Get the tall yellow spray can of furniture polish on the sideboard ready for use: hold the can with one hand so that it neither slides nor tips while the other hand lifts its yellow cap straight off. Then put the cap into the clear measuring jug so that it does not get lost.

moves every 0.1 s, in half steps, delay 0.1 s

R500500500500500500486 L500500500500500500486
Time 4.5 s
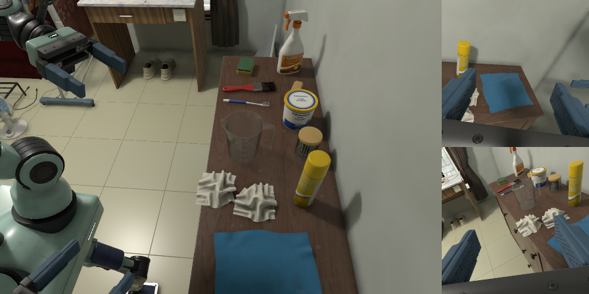C551 R453609283541527587589508456094e362562242 L446578355583527452455484412094e348569327

R511508509498500502500 L511506507500500502500
R527520521497500506500 L528518516501502504500
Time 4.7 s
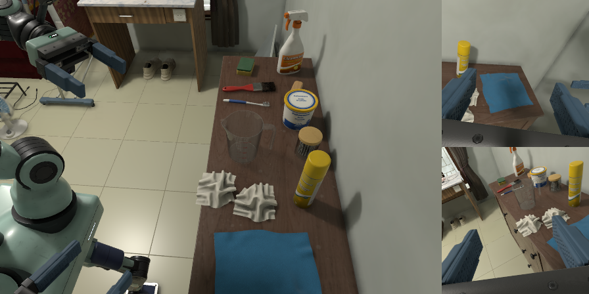C551 R453609283541527587589508456080e362562242 L446578355583527452455484412081e348569327

R550536540492500513500 L556530527501504508500
R570550555486502518500 L583542532500506512500
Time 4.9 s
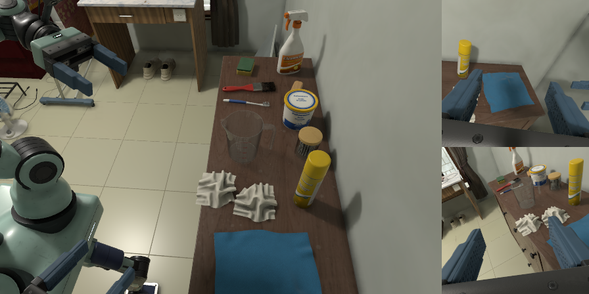C551 R455611285540529587589510456080e364561241 L448579357583529452454484412080e349568328

R585562566483502522500 L603548533500508516500
R594568571481502525500 L615554529500508518500
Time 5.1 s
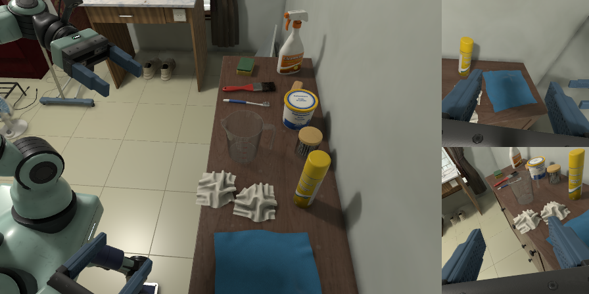C551 R461615289538535586588513455080e370561240 L455583359581532450453482413080e353564334

R596572572479504525500 L620554525503508520500e606466587
R598570574479506523500 L624552520505508520500e610476587
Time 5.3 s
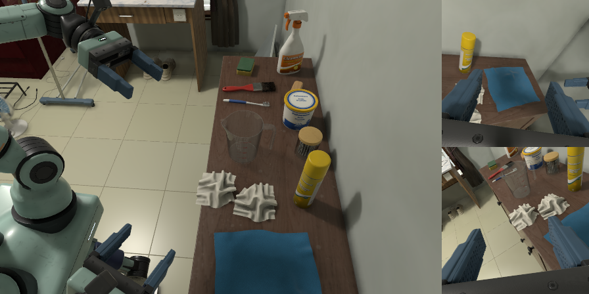C551 R469621295536542583587517454080e379562239 L465587362577536448452479415080e361560341

R600570574478508519500 L625550518507508519500
R602568573480510515500 L627550516509508519500
